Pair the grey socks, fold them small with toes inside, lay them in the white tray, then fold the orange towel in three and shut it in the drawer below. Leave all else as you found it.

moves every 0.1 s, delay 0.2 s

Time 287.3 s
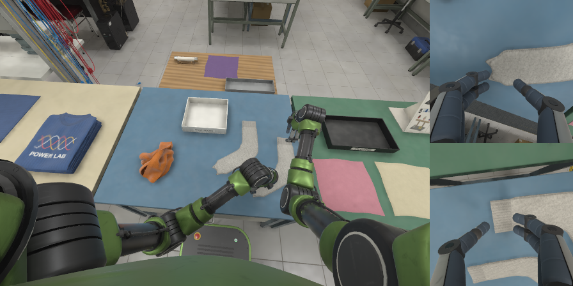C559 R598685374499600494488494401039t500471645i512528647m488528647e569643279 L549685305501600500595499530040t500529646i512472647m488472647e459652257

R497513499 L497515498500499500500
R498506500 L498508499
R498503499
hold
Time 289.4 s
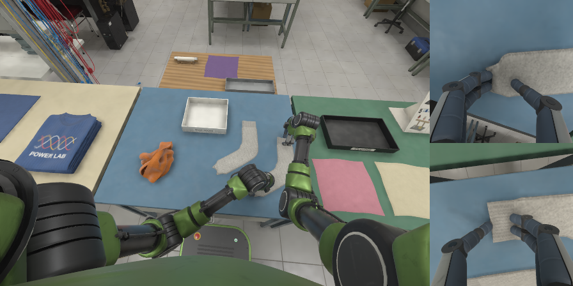C559 R597692374499600495488495401026t500477645i512521647m488521647e568644277 L549693305501600500595499531028t500524645i512478647m488478647e458652257

R499504495t500505500i500494500m500494500 L502502500t500496500i500505500m500505500
R498503495t500505500i500494500m500494500 L502503501i500505500m500505500
R499503495t500505500i500494500m500494500 L503503501t500496501i500505500m500505500
R499503496t500505500i500495500m500495500 Lt500497501i500505500m500505500
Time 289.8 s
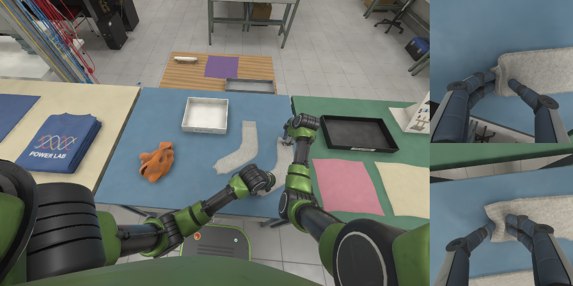C559 R597693373499600495488495401014t500483645i512514647m488514647e568644276 L551693306502600500595498531018t500519645i512484647m488484647e459652258

R499502496t500505500i500495500m500495500 L502503500t500497501i500505500m500505500
R499503496t500505500i500495500m500495500 L502503500t500496501i500505500m500505500
R499503495t500505500i500495500m500495500 L502503500i500505500m500505500
R499503495t500505500i500495500m500495500 L502503500t500496501i500506500m500505500
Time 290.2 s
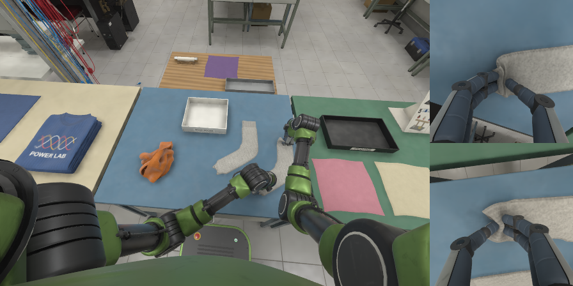C559 R597693372499600495488495401003t500488646i512508647m488508647e568645275 L552693306502600500595498531008t500514645i512489647m488489647e460652258

Rt500506500i500495500m500495500 L501503500t500496501i500506500m500506500
R499503497t500502499i500494500m500494500 L500502500t500495500i500507499m500506499
R499503497t500514494i500490496m500490496 Lt500500499i500508499m500507499
Rt500526486i500481490m500481490 Lt500492497i500508497m500507497
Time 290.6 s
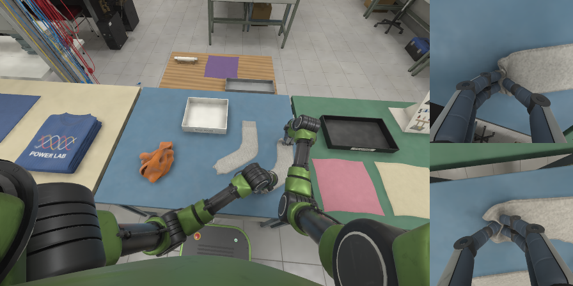C559 R597692371500600496488496401000t500490647i512505647m488505647e568645274 L553692307502600500595498531000t500510646i512492648m488494648e461651259

Rt500534478i500475485m500475485 Lt500481490i500517491m500516492
Lt500471483i500523486m500523487
Lt500469480i500525485m500525485
Lt500470481
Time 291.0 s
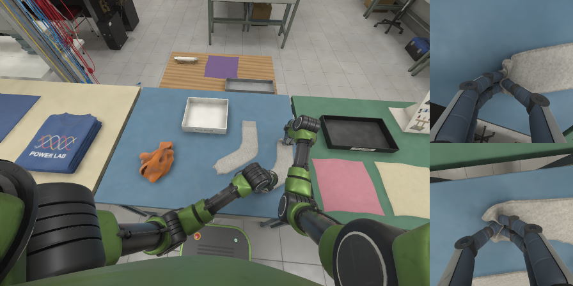C559 R597693370499600496489495401000t500492646i512503647m488503647e567645274 L553693307502600500595498531000t500508645i512496647m488496647e461651259

hold
R499501499 L498501499
R498494500 L498494499
R496484501501500500500 L496484500
R494467503502499500500 L495467502
R491453504503498499500 L493453504
R488444506503497499500 L490445506500500501500
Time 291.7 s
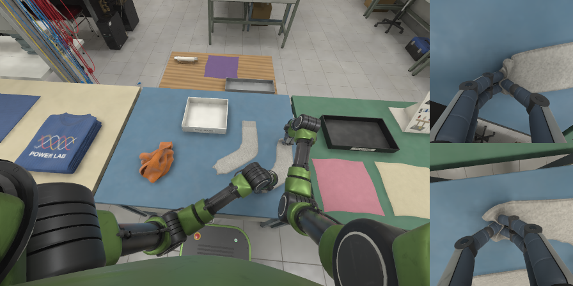C559 R596690370499600496488496401000t500492646i512503647m488503647e567645274 L552690307501600500595499531000t500508645i512496647m488496647e461651258

R485443508503495499500 L487444508
R478449514504494500500 L481449512500499501500
R471458520504492500500 L475458517500498501500
R462470526502491501500 L467470521500497501500
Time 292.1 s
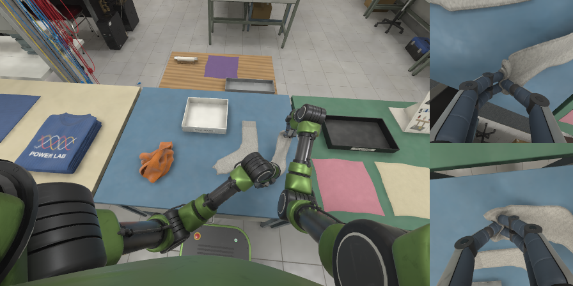C559 R592671373501600500493500400000t500492646i512503647m488503647e567643278 L549671309501600500595499531000t500508645i512496647m488496647e465650262

R457480530501490501500 L463481524500497501500
R457496529499488504500 L461497525500496501500
R460510526499487507500 L463511524500496500500
R465523523499488510500 L465524521500496500500
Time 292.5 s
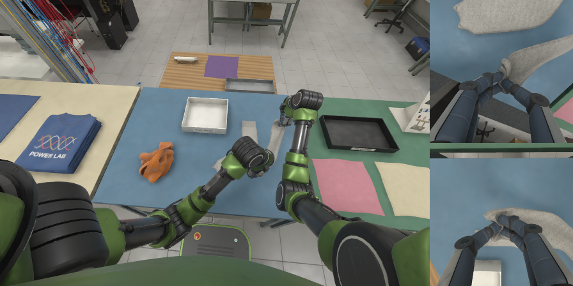C559 R580662382499600502504502400000t500492646i512503647m488503647e564639287 L538661317500600500594500535000t500508645i512496647m488496647e463650264

R467531521501490511500 L466531519
R468535519502494512500 L467535519
R469536518502497512500 L468537519
R473535516500499511500 L471537517501499499500
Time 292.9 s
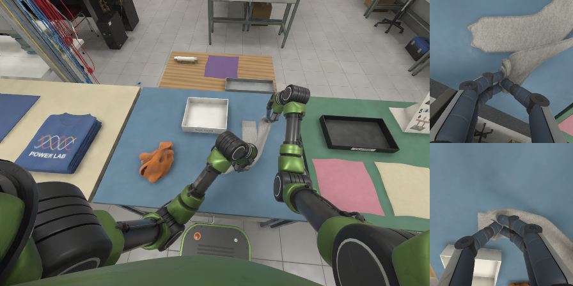C559 R567670391488599500517503402000t500492646i512503647m488503647e563637291 L526670325500600500592500538000t500508645i512496647m488496647e456652260

R476534515499500510500 L474536515501499498500
R479532513499500508500 L477534512501500497500
R481529511499500507500 L480531510501500497500
R486523508499500505500 L485524508502500497500
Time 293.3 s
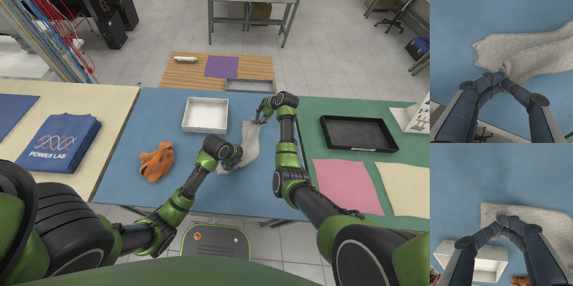C559 R558682397475597500518505402000t500492646i512503647m488503647e563634295 L516682331502600500592498539000t500508645i512496647m488496647e451653256

R490516505499500504500 L490517505
R495508502 L494509502
R498502500500500501500
R499500499 L499500500
